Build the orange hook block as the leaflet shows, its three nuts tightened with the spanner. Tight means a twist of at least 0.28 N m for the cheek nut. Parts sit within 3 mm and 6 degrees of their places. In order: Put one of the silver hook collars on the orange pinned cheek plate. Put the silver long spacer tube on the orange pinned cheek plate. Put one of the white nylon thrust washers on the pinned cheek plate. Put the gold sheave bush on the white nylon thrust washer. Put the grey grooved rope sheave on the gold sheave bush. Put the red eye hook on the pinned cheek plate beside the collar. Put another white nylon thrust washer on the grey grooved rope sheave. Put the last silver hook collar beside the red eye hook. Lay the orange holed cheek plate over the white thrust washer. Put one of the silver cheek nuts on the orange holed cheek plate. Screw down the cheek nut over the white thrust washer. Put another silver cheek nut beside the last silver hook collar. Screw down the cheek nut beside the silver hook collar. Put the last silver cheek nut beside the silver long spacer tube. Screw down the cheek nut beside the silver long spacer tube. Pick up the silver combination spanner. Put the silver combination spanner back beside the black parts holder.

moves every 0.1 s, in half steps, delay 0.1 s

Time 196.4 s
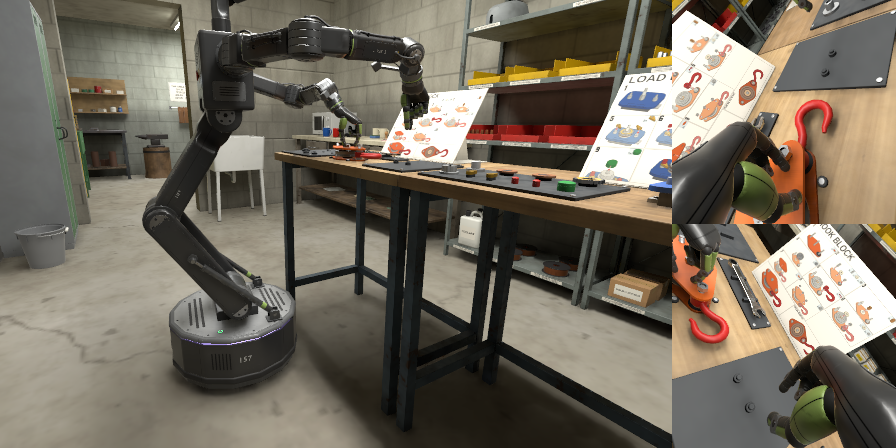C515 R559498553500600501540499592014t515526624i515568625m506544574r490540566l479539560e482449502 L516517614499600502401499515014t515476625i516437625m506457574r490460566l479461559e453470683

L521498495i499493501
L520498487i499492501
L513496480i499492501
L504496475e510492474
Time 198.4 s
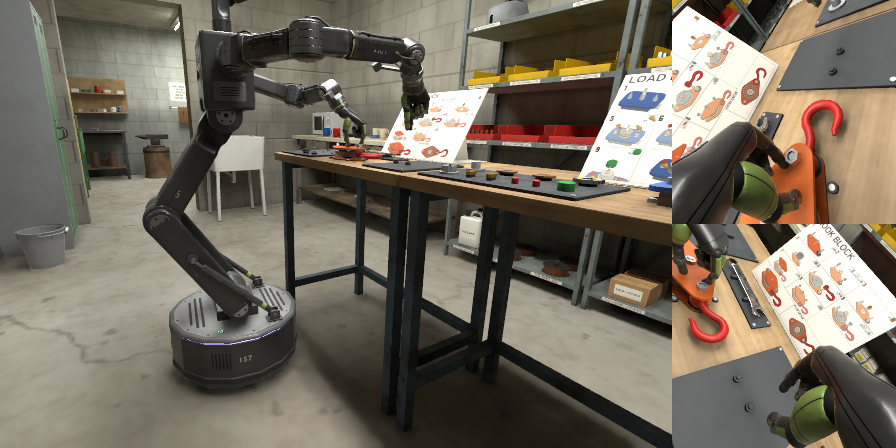C515 R559499553500600501540499592014t515526624i515568625m506544574r490540566l479539560e482449502 L519518615499600502401499514016t515475625i515432625m506457574r490460566l479461559e453470683

L498496498
L507498493
L514498488i500499500
L512498482
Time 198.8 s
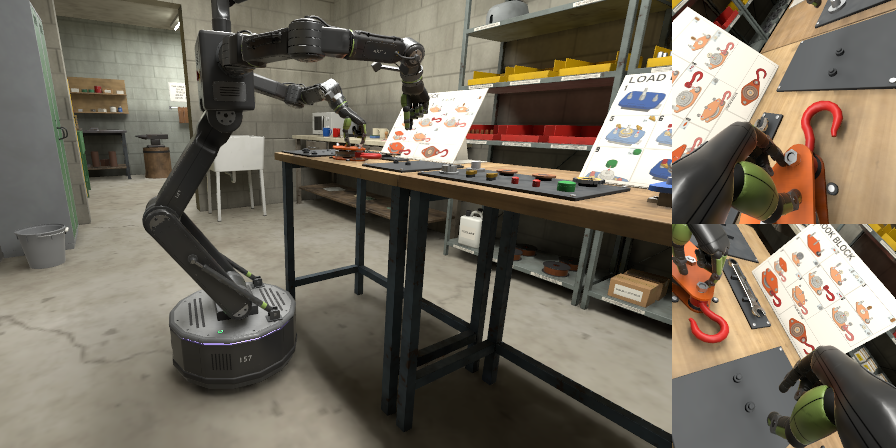C515 R559498553500600501540499592014t515526624i515568625m506544574r490540566l479539560e482449501 L520518615499600501401499514018t515475625i514428625m506457574r490460566l479461559e454470682

L503496479i501501500
L493496479i501502500
L485498482e506494485
L478498489i500503500
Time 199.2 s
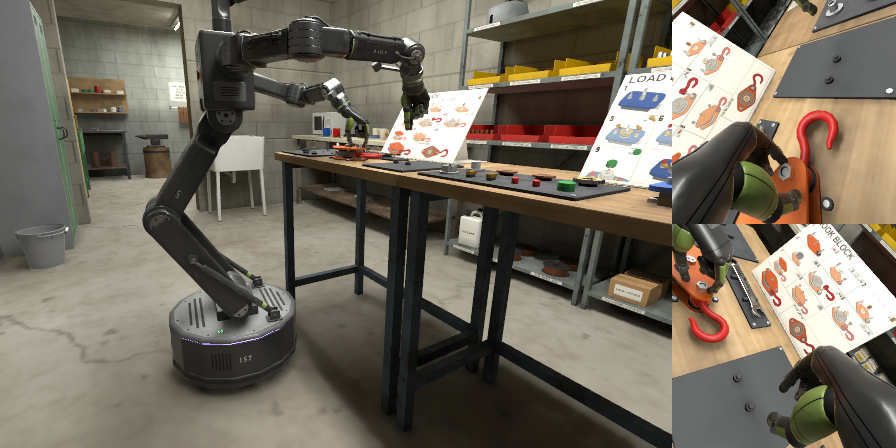C515 R559499553500600501540499592014t515526624i515568625m506544574r490540566l479539560e482449501 L521517610499600501401499514018t515475625i515428626m506457574r490460566l479461559e455469677

L475498496
L475500506i500505500
L476500514i500506499
L481500523i500507499
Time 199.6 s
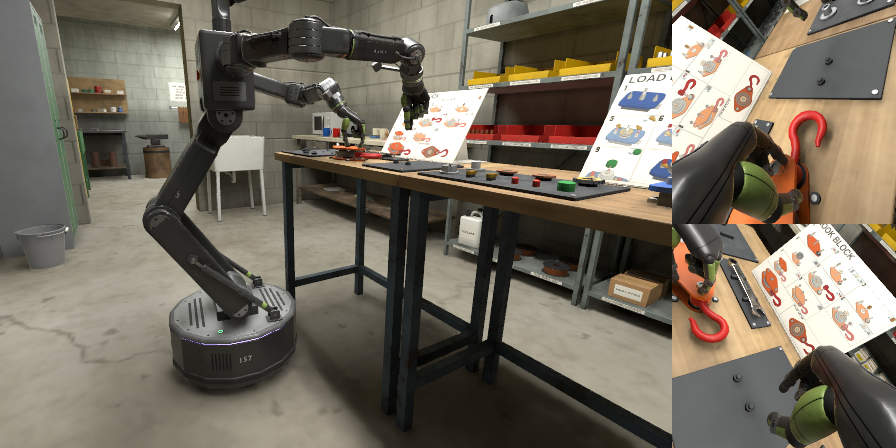C515 R559499552500600501540499592014t515526624i515568625m506544574r490540566l479539560e482449501 L517517608499600501401499514019t515476625i515427626m506457574r490460566l479461559e455469678

L491498532i499506499
L503498534i499502499
L512500529
L519500519i499496501
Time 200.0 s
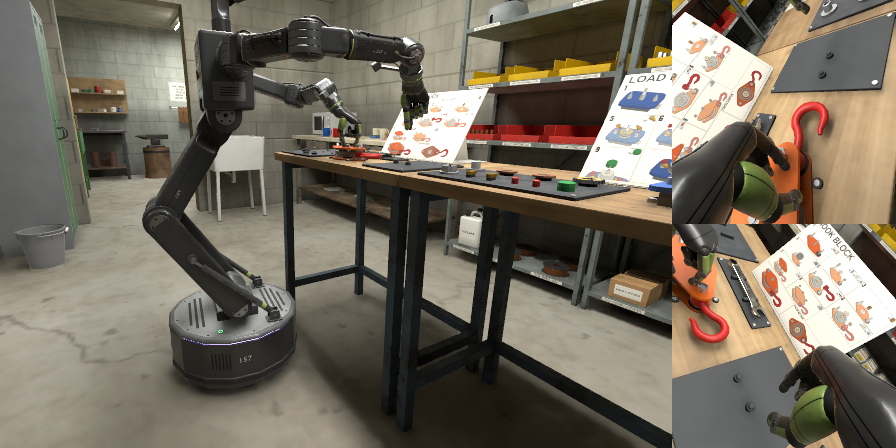C515 R558498553500600501540499592014t515526624i515568625m506544574r490540566l479539560e482449502 L515517612499600501401499515014t515476625i516437624m506457574r490460566l479461559e453470683

L521498507i499494501
L521498495i499493501
L520498487i499492501
L513498480i499493501
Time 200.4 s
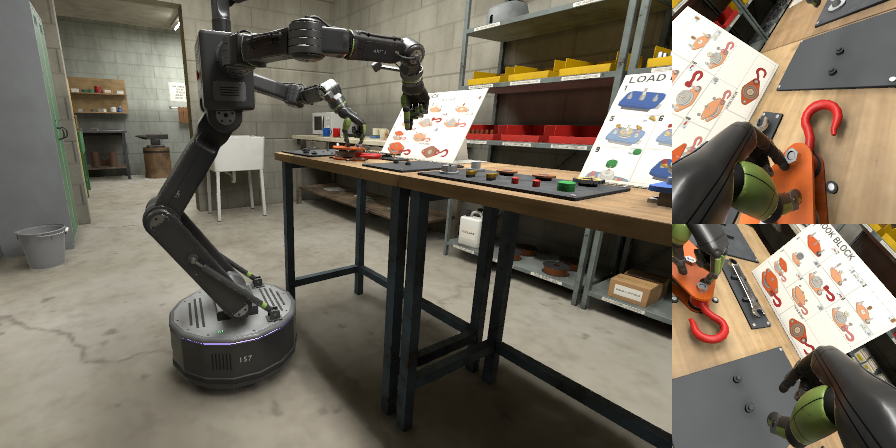C515 R559498553500600501540499592014t515526624i515568625m506544574r490540566l479539560e482449502 L519518615499600502401499514015t515475625i515435624m506457574r490460566l479461559e453469682

L504496475i499495501
L492496475
L485496480i500501500
L478498489i501503500
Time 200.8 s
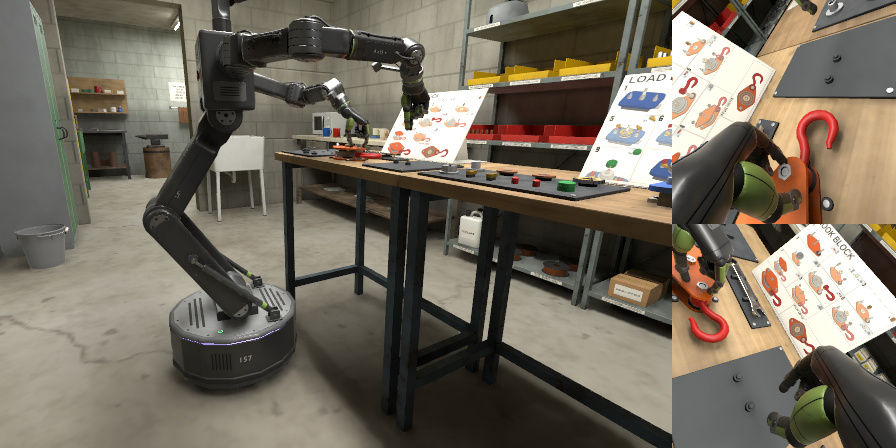C515 R559499552500600501540499592014t515526624i515568625m506544574r490540566l479539560e482449501 L521518610499600502401499514019t515475625i514427626m506457574r490460566l479461559e455469677

L475498496i501505500
L475498506i501505499
L476500514i500507499e496496517
L481500523i500508498
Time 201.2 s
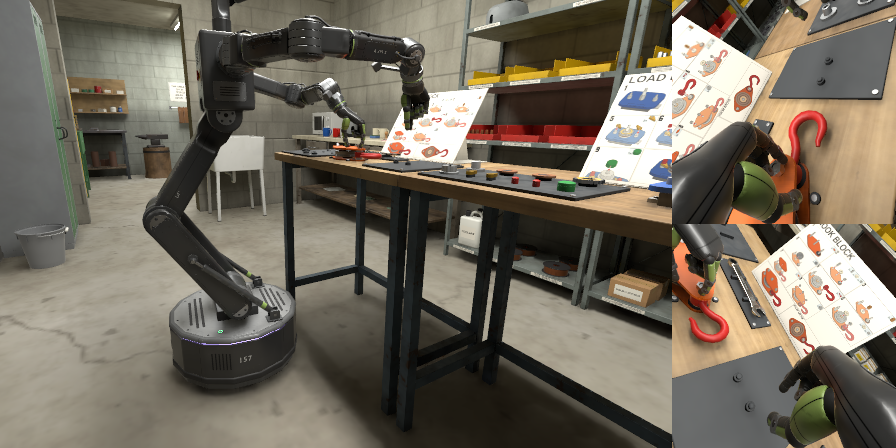C515 R559499552500600501540499592014t515526624i515568625m506544574r490540566l479539560e482449501 L517518608499600501401499514019t515476625i515426626m506457574r490460566l479461559e455470678

L490498530i499506499
L503498534
L512500529i499498500
L519500519i499496501
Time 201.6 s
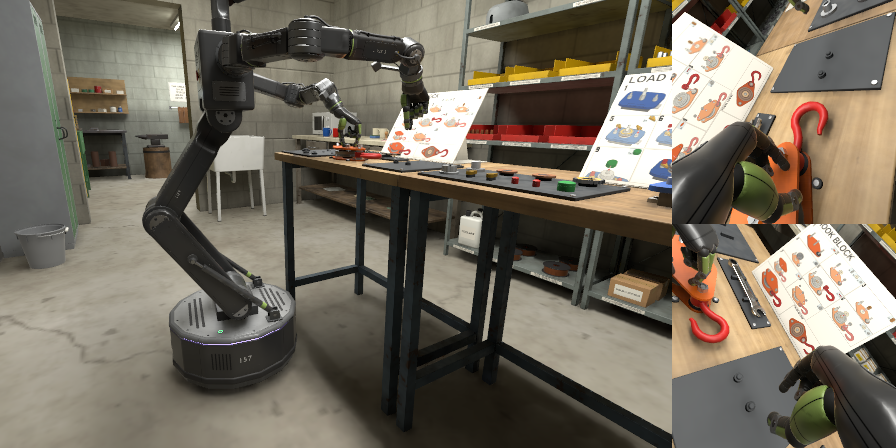C515 R558498553500600501540499592014t515526624i515568625m506544574r490540566l479539560e482449501 L515518612499600501401499515014t515476625i516437624m506457574r490460566l479461559e453470683

L521498507i499495501
L521498495i498492502
L520498487i499492501
L513498480i499493501
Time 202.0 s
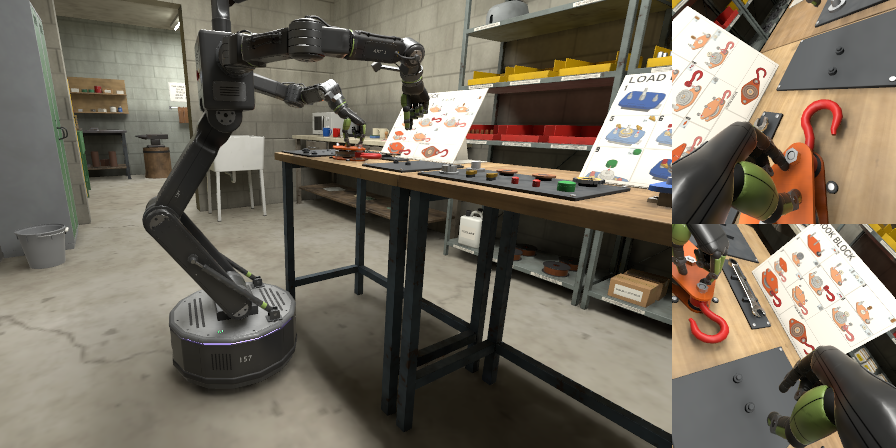C515 R559498553500600501540499592014t515526624i515568625m506544574r490540566l479539560e482449502 L519518615499600502401499514014t515475625i515435625m506457574r490460566l479461559e453469682

L504498475i499495500
L492498475
L485498480i500499500
L478498489
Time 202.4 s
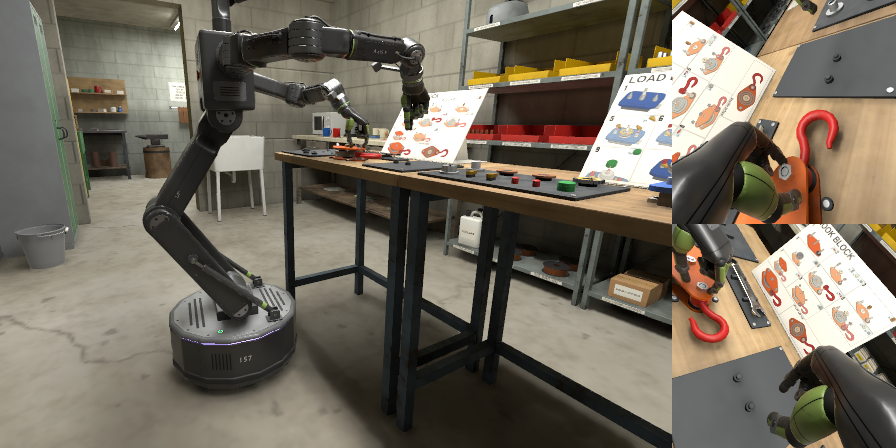C515 R559499552500600501540499592014t515526624i515568625m506544574r490540566l479539560e482449501 L521518610499600502401499514019t515475625i514427625m506457574r490460566l479461559e455469677

L475498496i501503500
L475498506i501504500
L476498514i501506500
L481498523i500508499
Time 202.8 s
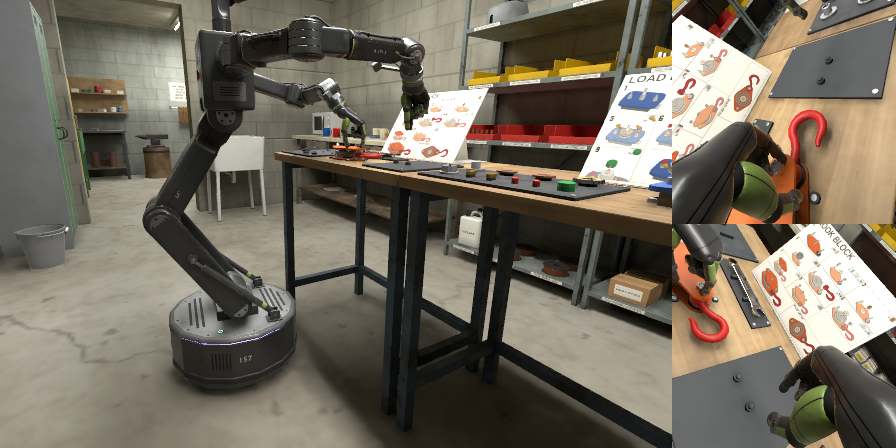C515 R559499552500600501540499592014t515526624i515568625m506544574r490540566l479539560e482449501 L517518608499600501401499514020t515476625i515424626m506457574r490460566l479461559e455470678

L490498530i499509499
L503500536e496494517
L513500532i498501500e499490510
L519500521i498497500
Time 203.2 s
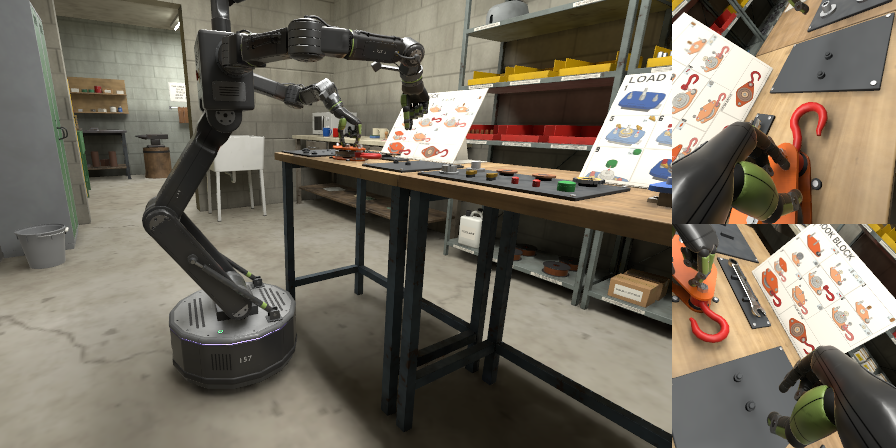C515 R558498552500600501540499592014t515526624i515568625m506544574r490540566l479539560e482449501 L515518612499600501401499515014t515476625i516436625m506457574r490460566l479461559e453470683

L522498509i498495501
L512496500i499495501
L502496500i499495501
Li499494500
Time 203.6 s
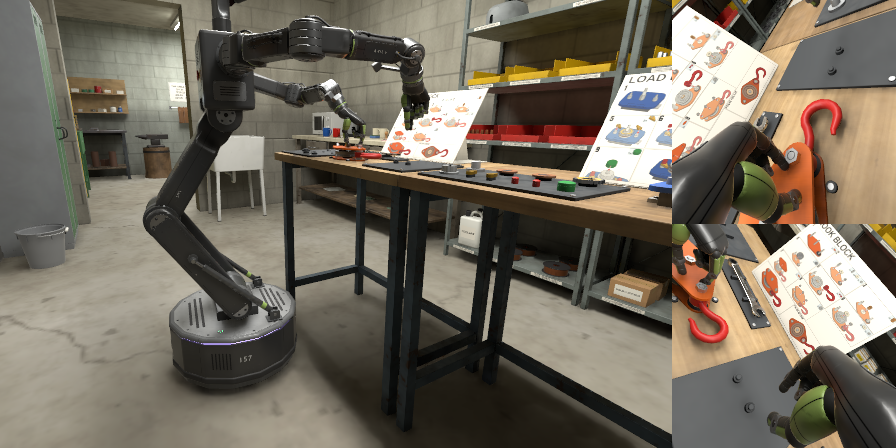C515 R559499553500600501540499592014t515526624i515568625m506544574r490540566l479539560e482449502 L519518615499600502401499514015t515475625i515435625m506457574r490460566l479461559e453469683

hold
Li500495500
L500498498
L507498493
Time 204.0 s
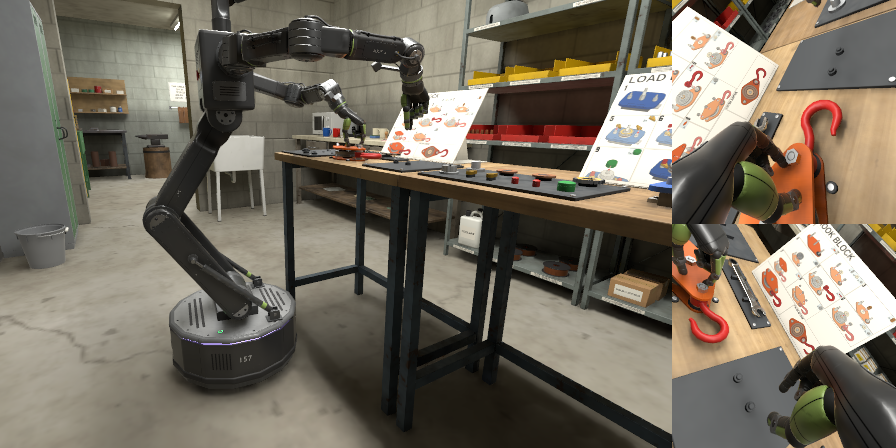C515 R559498553500600501540499592014t515526624i515568625m506544574r490540566l479539560e482449501 L519518615499600502401499514017t515475625i514431625m506457574r490460566l479461559e453469683

L512498486
L509498480
L503498479i500501501
L495498479
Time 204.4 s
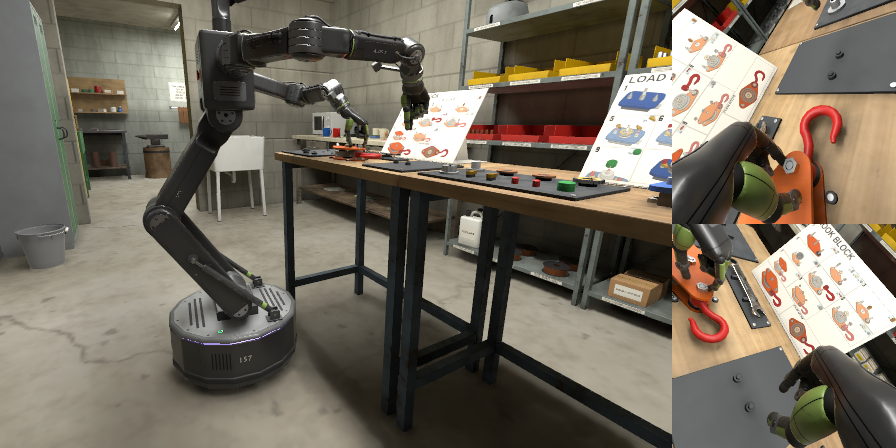C515 R559499553500600501540499592014t515526624i515568625m506544574r490540566l479539560e482449501 L521518612499600502401499514018t515475625i515427625m506457574r490460566l479461559e454469679

L487498480i500503500
L480498489
L475498496i501504499
L472498504
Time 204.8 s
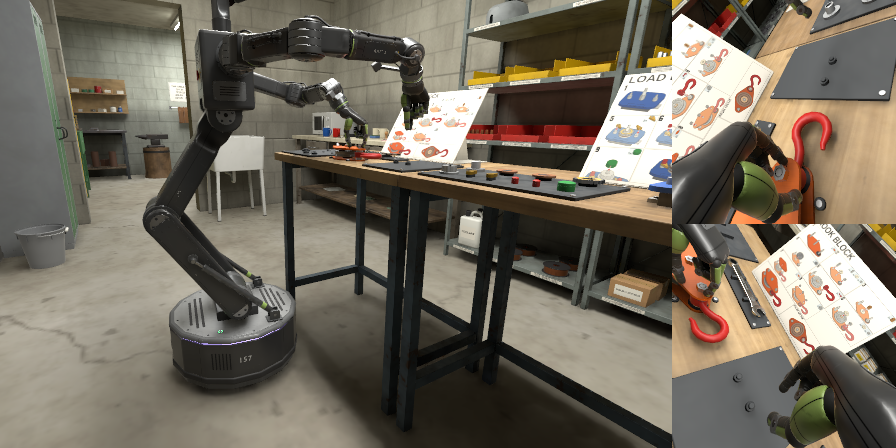C515 R559498552500600501540499592014t515526624i515568625m506544574r490540566l479539560e482449501 L520518608499600501401499514019t515476625i515426626m506457574r490460566l479461559e455469677

L474498514i501507499
L481498523i500507499
L490498530i499506499
L503500534
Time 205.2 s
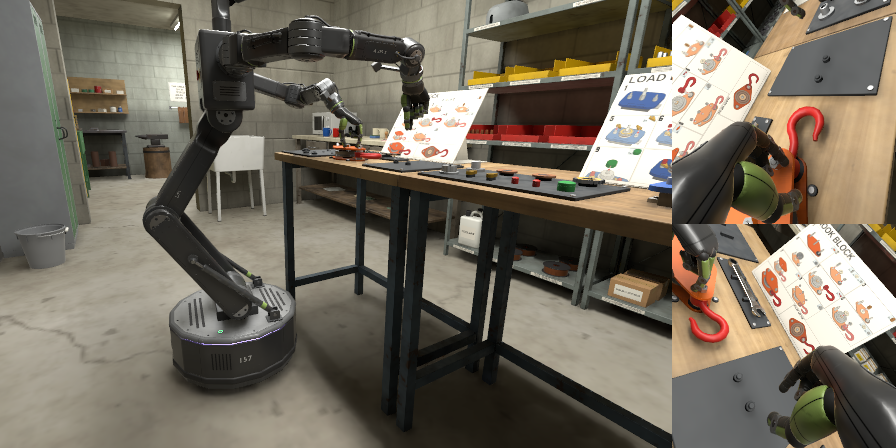C515 R559498552500600501540499592014t515526624i515568625m506544574r490540566l479539560e482449501 L515518609499600501401499515016t515476625i517432625m506457574r490460566l479461559e454470680

L512500529i498499500
L519500519
L521498507i499495501
L522498497i499493501e510490482
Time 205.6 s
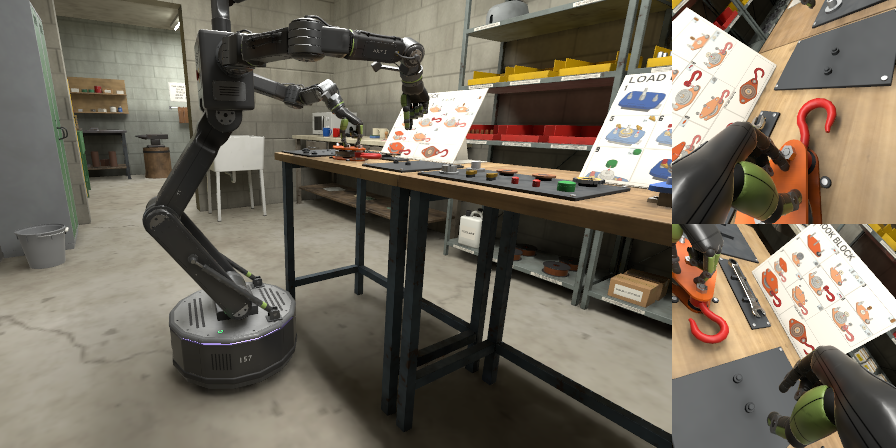C515 R559498553500600501540499592014t515526624i515568625m506544574r490540566l479539560e482449502 L517518615499600501401499514014t515475625i515437624m506457574r490460566l479461559e453470683

L520496487i499492501
L513496480i499491501
L504496475
L494498475
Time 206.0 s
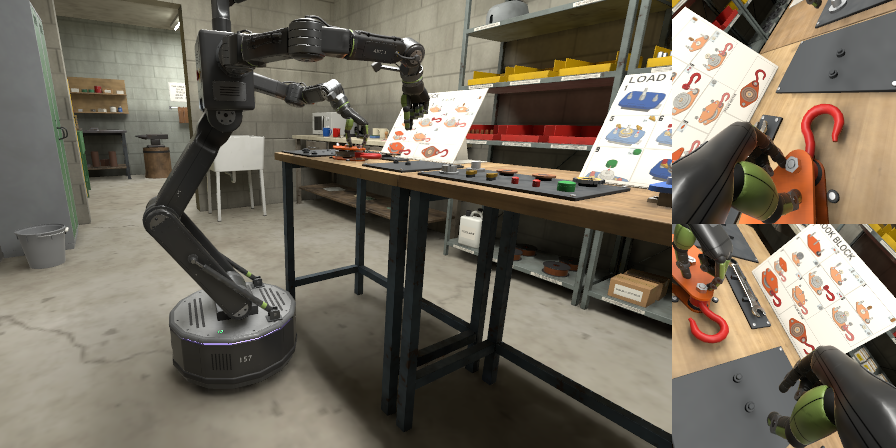C515 R559499553500600501540499592014t515526624i515568625m506544574r490540566l479539560e482449502 L521518613499600502401499514017t515475625i514430625m506457574r490460566l479461559e454469679

L485498480
L478498489i500502500
L475498496i501503500
L475498506i501506500
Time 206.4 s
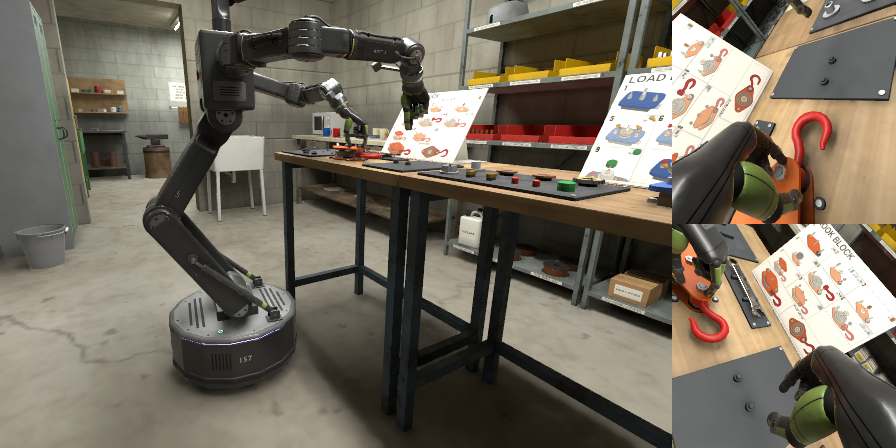C515 R559498552500600501540499592014t515526624i515568625m506544574r490540566l479539560e482449501 L519518608499600501401499514019t515475625i514426626m506457574r490460566l479461559e455469677

L476498514i500506500
L481498523i500507500
L490498530i499507499
L503498534
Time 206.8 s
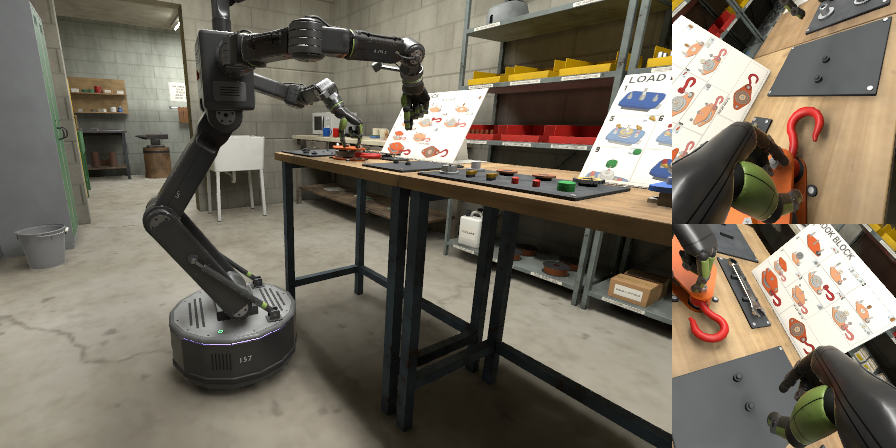C515 R559499552500600501540499592014t515526624i515568625m506544574r490540566l479539560e482449501 L515518609499600501401499515017t515476625i516430626m506457574r490460566l479461559e454470680

L512498529
L519500519i499497500
L521498505i499496500
L521496495
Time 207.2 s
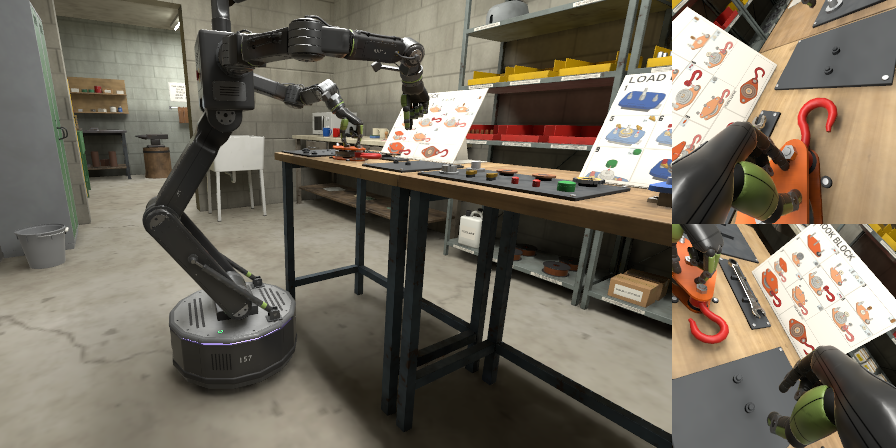C515 R559498553500600501540499592014t515526624i515568625m506544574r490540566l479539560e482449502 L517518615499600501401499514014t515476625i515436625m506457574r490460566l479461559e453470683

L518498487i499494501
L511496480e511490476
L502496475
L494498475i500498500
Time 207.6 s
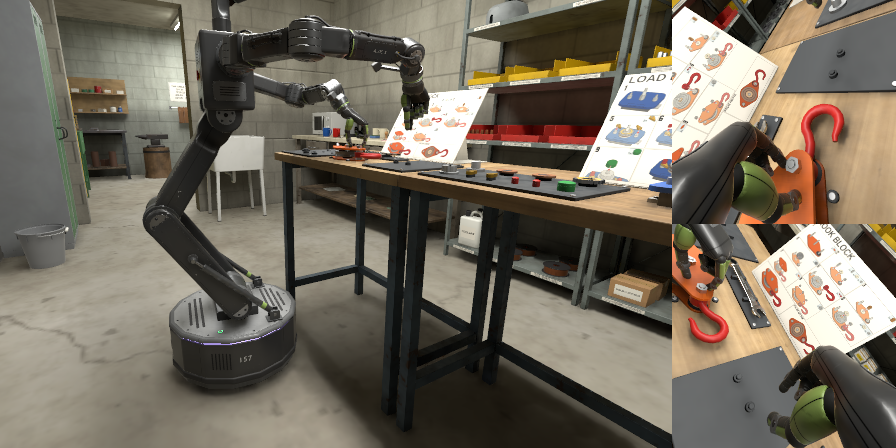C515 R559499553500600501540499592014t515526624i515568625m506544574r490540566l479539560e482449501 L521518613499600502401499514017t515476625i514430625m506457574r490460566l479461559e454469680

L485498478
L478498489i500501500
L473498496
L475498506i500504500
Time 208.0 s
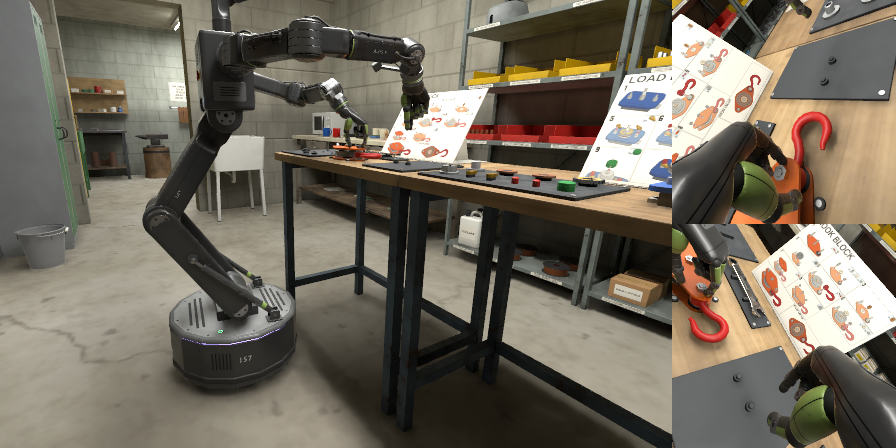C515 R559499552500600501540499592014t515526624i515568625m506544574r490540566l479539560e482449501 L520518608499600501401499514019t515476625i514426626m506457574r490460566l479461559e455469677

L476498516i500505499
L483498523i500507499
L491498532i500508499
L503498536i499505499
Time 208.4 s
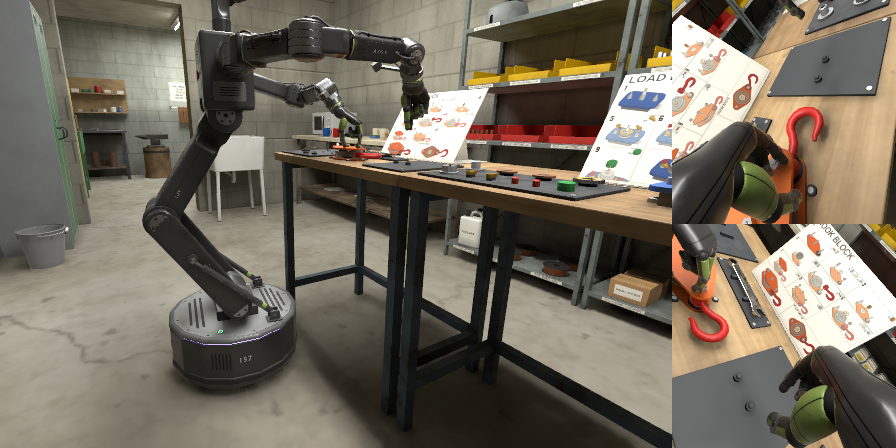C515 R559499552500600501540499592014t515526624i515568625m506544574r490540566l479539560e482449501 L515518609499600501401499515018t515476625i516429626m506457574r490460566l479461559e454470680

L513498530
L519498517i499497500
L519498505i499496501
L512498500i499495501
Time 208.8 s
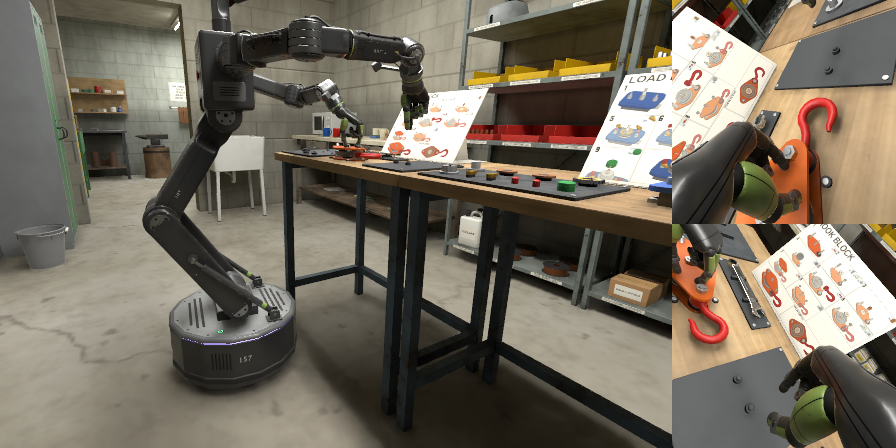C515 R559498553500600501540499592014t515526624i515568625m506544574r490540566l479539560e482449502 L517518615499600501401499514014t515476625i515436624m506457574r490460566l479461559e453470683

Li499495501
Li500496501
hold
L498498500i500497500
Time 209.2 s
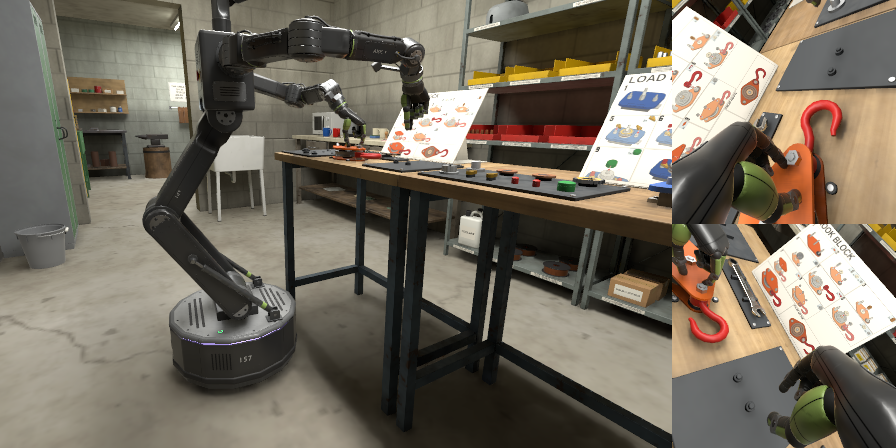C515 R559499553500600501540499592014t515526624i515568625m506544574r490540566l479539560e482449501 L519518615499600502401499514016t515475625i515432625m506457574r490460566l479461559e453469683

L507498495i500497500
L514498488
L511498480
L507498477
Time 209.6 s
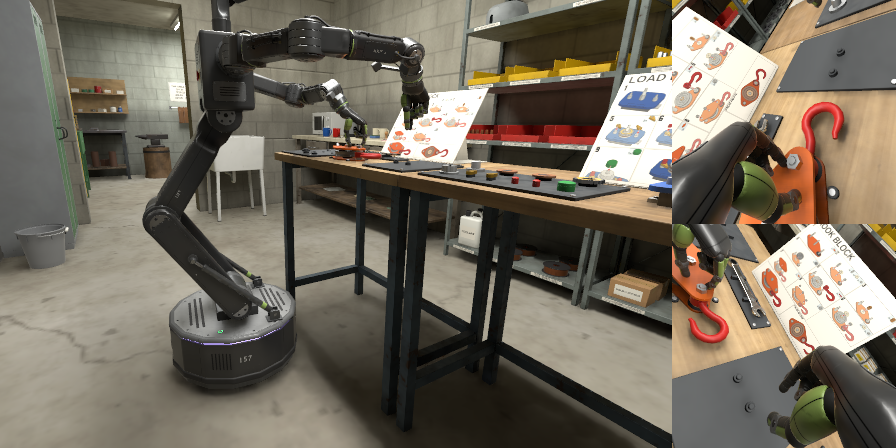C515 R559498553500600501540499592014t515526624i515568625m506544574r490540566l479539560e482449501 L521518614499600502401499514017t515475625i515430625m506457574r490460566l479461559e454469681

L508498485
L509498493i500501500
L506498499
hold
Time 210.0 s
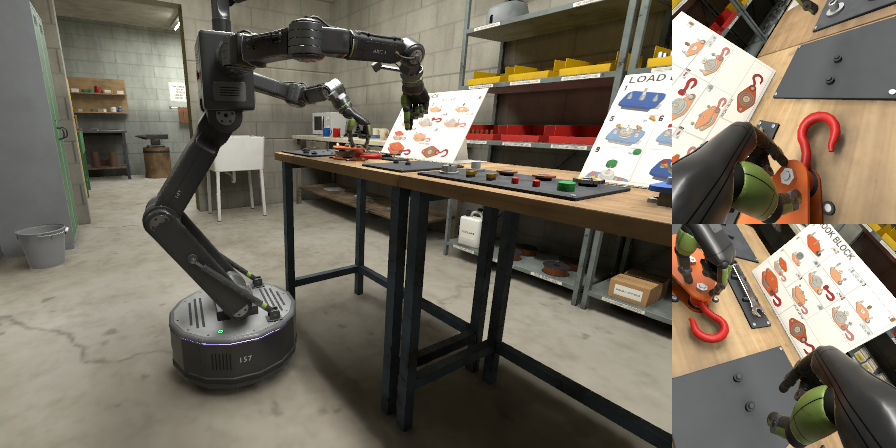C515 R559498552500600501540499592014t515526624i515568625m506544574r490540566l479539560e482449501 L523518610499600502401499514018t515475625i515429626m506457574r490460566l479461559e455469676

Li500501500
Li500501500
hold
Li500501500
L498498502t500494500i500506500
hold
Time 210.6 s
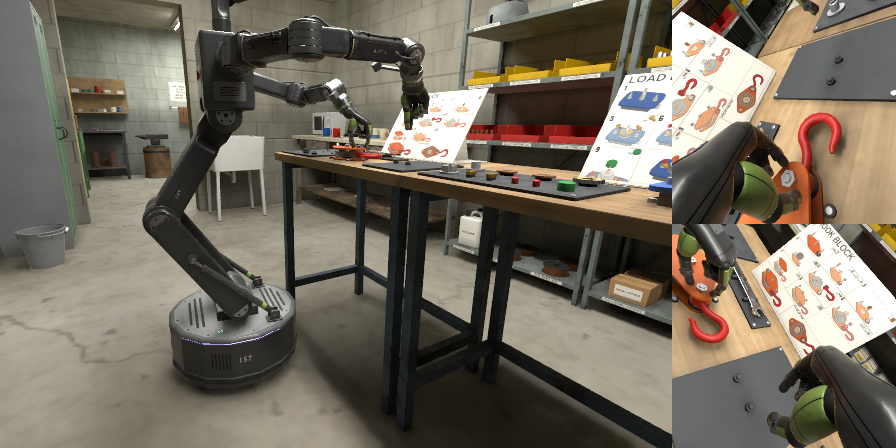C515 R559498553500600501540499592014t515526624i515568625m506544574r490540566l479539560e482449501 L524518610499600502401499514017t515475625i515430626m506457574r490460566l479461559e455469676

Lt500494500i500506500
Li500501499
Lt500496498i500507498
Lt500493497i501510497m500500497r500500497l500500498
Lt500492498i501509498
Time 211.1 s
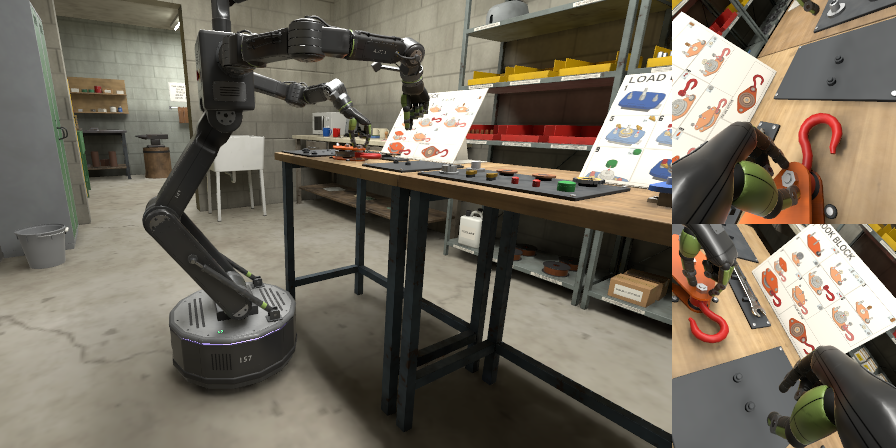C515 R559498553500600501540499592014t515526624i515568625m506544574r490540566l479539560e482449501 L524518610499600502401499514010t515470625i515434625m506457574r490460566l479461559e455469676

Lm500500497r500500497l500500497
Lt500496499i501503499m500500497r500500497
Lm500500497r500500497l500500498
Lm500500497l500500498
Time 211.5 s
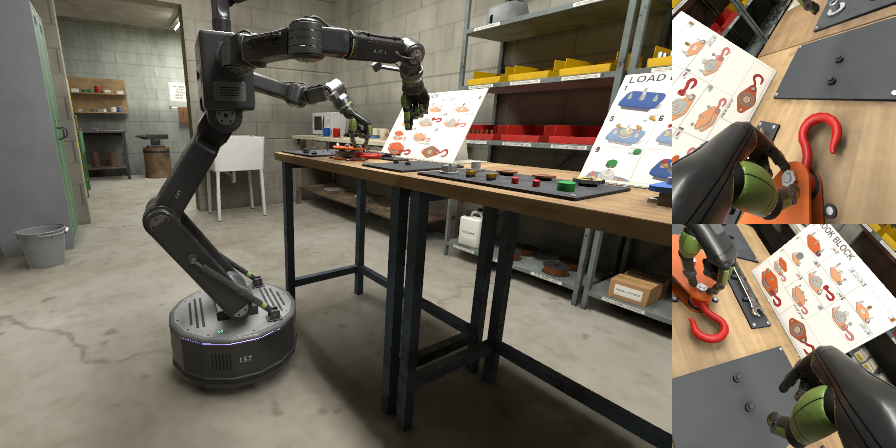C515 R559498553500600501540499592014t515526624i515568625m506544574r490540566l479539560e482449501 L524518610499600502401499514008t515469624i516437625m506457570r490460563l479460557e455469676

Lm500499498r500499498l500499498
hold
hold
hold
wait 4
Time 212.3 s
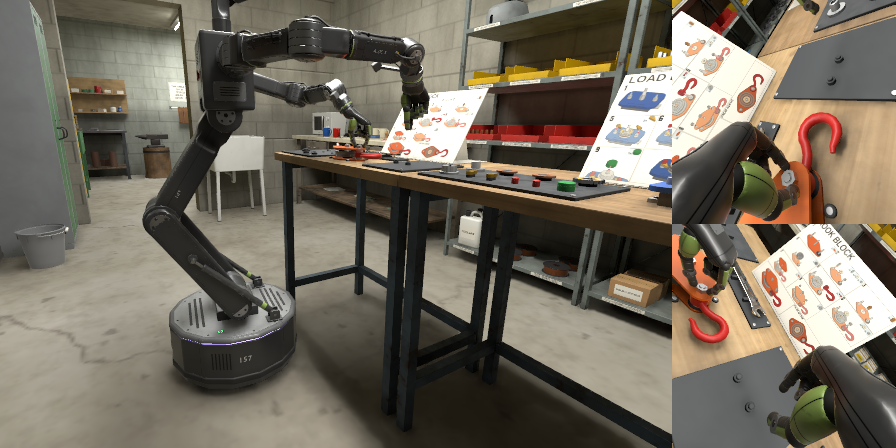C515 R559498553500600501540499592014t515526624i515568625m506544574r490540566l479539560e482449501 L524518610499600502401499514008t516470624i516437625m506456567r490459560l479459554e455469676

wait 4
Lt501492498i501508498m500500501r500500501l500500501
Lt500503500i500497500m500500502r500500502l500500502
Lt500505500i500495500m500500503r500500503
Lm500500503l500500502
Lt501503500i499497500m500500503r500500502l500500502
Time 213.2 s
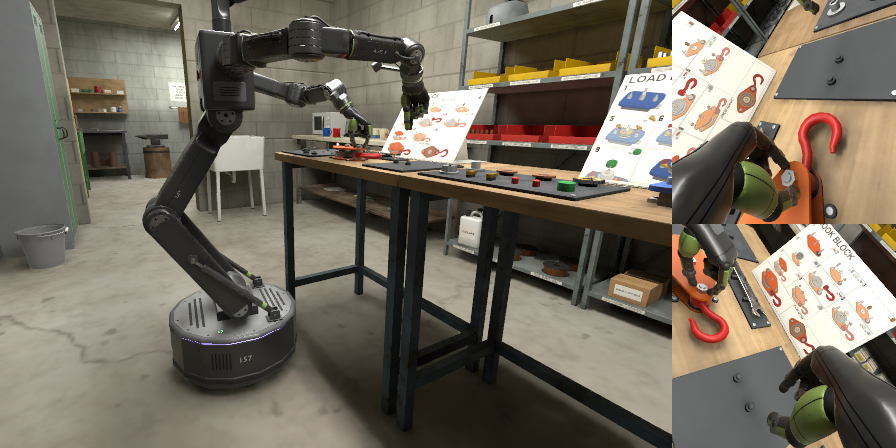C515 R559498553500600501540499592014t515526624i515568625m506544574r490540566l479539560e482449501 L524518610499600502401499514011t516472624i516435625m506456569r490459562l478459556e455469676

Lr500500502
Lt502499500i499501500m500500502l501501502
Lt501495499i500505499r500500502
Lt501489498i501511498
Lt500485497i502515497m500499501
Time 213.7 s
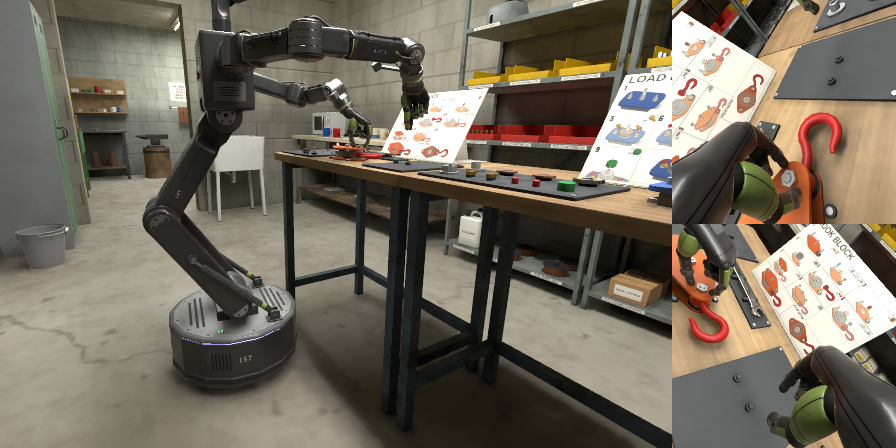C515 R559498553500600501540499592014t515526624i515568625m506544574r490540566l479539560e482449501 L524518610499600502401499514014t517473624i515433625m506456572r490459564l479460559e455469676

Lt497487497i502513497
Li502512497r500500501
Lt496488497i503512496m500500501l500500501
Lt497487497i503512496
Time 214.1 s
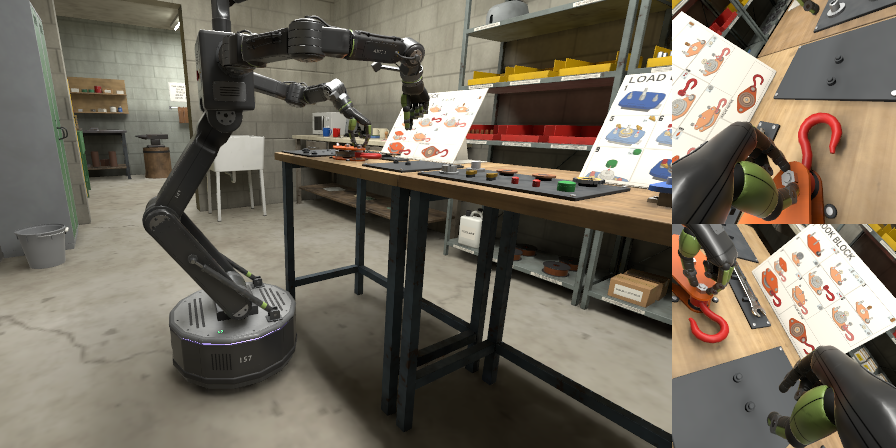C515 R559498553500600501540499592014t515526624i515568625m506544574r490540566l479539560e482449501 L524518610499600501401499514006t515468623i516438624m506455573r491459565l479460559e455469676

Li504513496
Lt498485497i504513496
Lt499485497i503513496
Lt500484497i501513496
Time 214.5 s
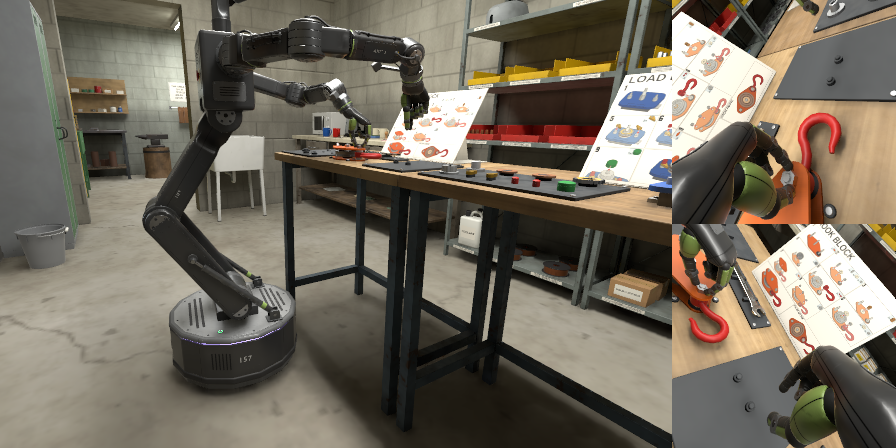C515 R559498553500600501540499592014t515526624i515568625m506544574r490540566l479539560e482449501 L524518610499600502401499514004t510467624i522440624m506455574r491459566l479461560e455469676

Li500512496
Lt497499500i504500501
Lt495501500i505497501
Lt495503500i505495500
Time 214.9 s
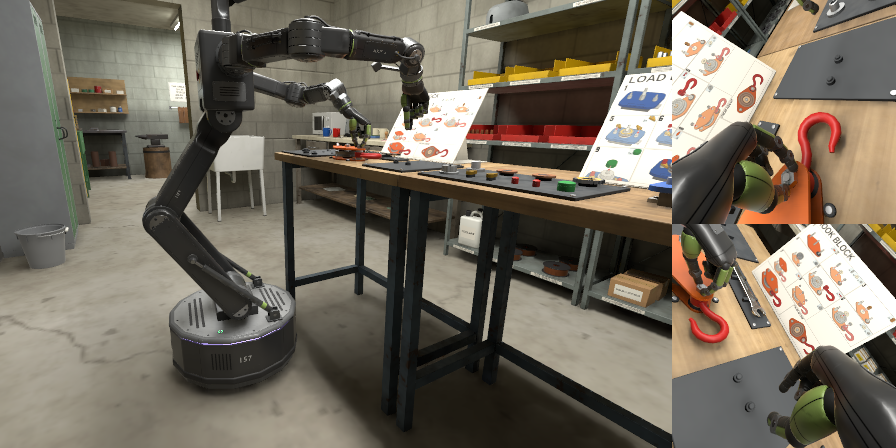C515 R559498553500600501540499592014t515526624i515568625m506544574r490540566l479539560e482449502 L523518610499600502401499514000t504464624i527444624m506455574r491459566l479461560e455469676

Lt499505500i501494500
Lt506507500i494492500
Lt513508500i488492500
Lt515506500i486495500
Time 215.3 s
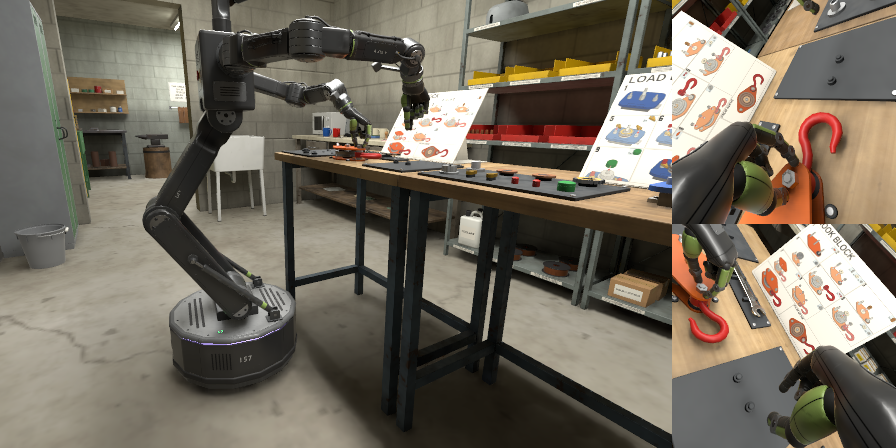C515 R559499553500600501540499592014t515526624i515568625m506544574r490540566l479539560e482449501 L524518610499600502401499514007t502468624i529437625m506455574r491459566l479461560e455469676

Lt511501500i491500500
Lt505493499i496508499
Lt502486497i501514497
Lt501485497i502515497
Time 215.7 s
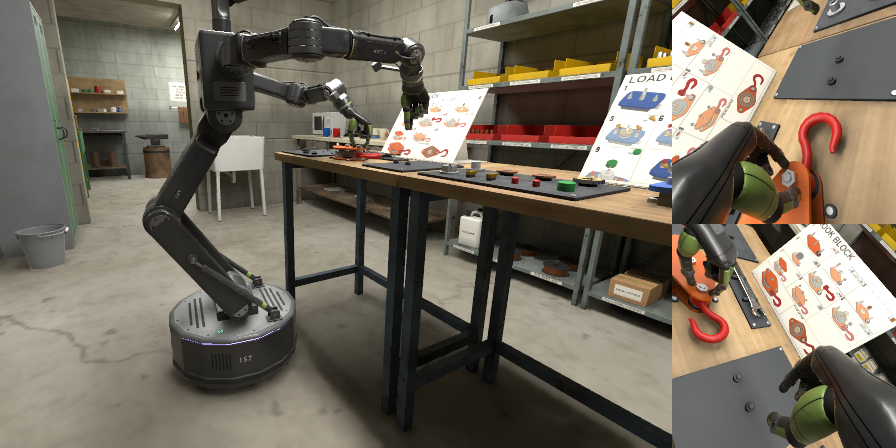C515 R559498553500600501540499592014t515526624i515568625m506544574r490540566l479539560e482449501 L524518610499600502401499514012t517472624i516434625m506455574r491459566l479461560e455469676

Lt498488497i502512497
Lt497489497
hold
Lt498488497i503512496
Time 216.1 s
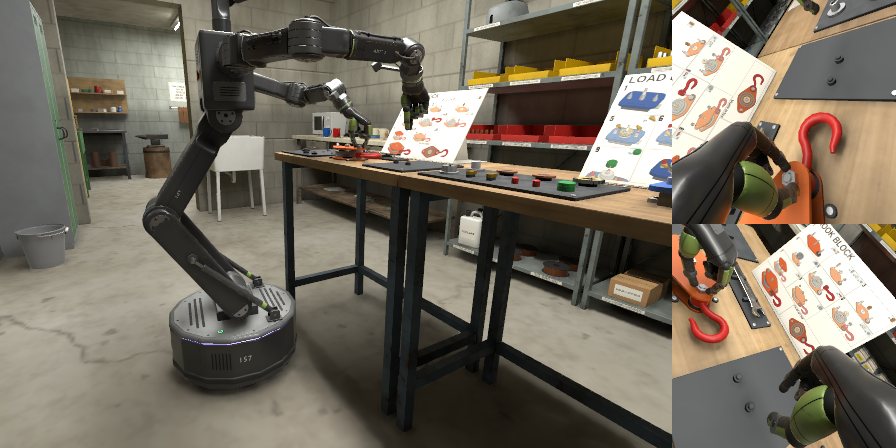C515 R559498553500600501540499592014t515526624i515568625m506544574r490540566l479539560e482449501 L524518610499600501401499514006t516468624i516439625m506455574r491459566l479461560e455469676

Lt498488497
Li503512496
Lt499487496
hold
